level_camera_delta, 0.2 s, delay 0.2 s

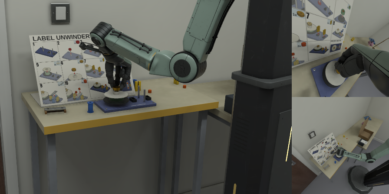R -105 440 1488, 0 100 1, 49 -1 87, 0, tips 36 59 141, 29 69 148, 6 71 149, -14 52 68. Base. Camera 1372, 1 31 95, 100 -4 0

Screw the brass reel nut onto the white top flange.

R500500496500499500500t490495502i500497498m501495497r500498503 B500500500
